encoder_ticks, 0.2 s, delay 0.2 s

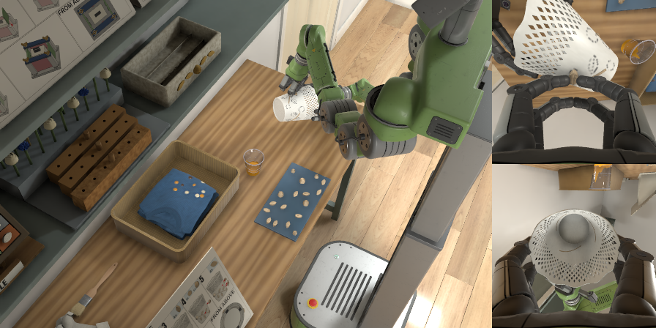R joints 50 -1 18 44 141 -136 -159, 437 -246 162, 57 81 14, -82 58 -3, 113, tips 18 -65 147, 18 64 147, -18 64 147, -18 -62 147. L joints -49 36 18 53 35 -128 -4, 497 -207 227, 19 7 -98, 9 99 9, 7, tips 18 10 131, 18 -13 131, -18 -6 130, -18 6 130. Torso joints 841. Base. Camera -22 1138 1606, 28 -55 -78, -87 -49 3
2613,2033,2256,2547,3650,504,239,113,18,-65,147,18,64,147,-18,64,147,-18,-62,147,1493,2459,2248,2653,2444,587,2004,7,18,10,131,18,-13,131,-18,-6,130,-18,6,130,841,0,0,2048

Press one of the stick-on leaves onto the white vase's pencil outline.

2613,2033,2256,2546,3652,503,239,97,18,-40,150,19,20,148,-17,21,148,-17,-24,148,1494,2458,2251,2654,2447,582,2006,13,18,13,131,18,-16,131,-18,-8,130,-18,8,130,841,0,0,2048
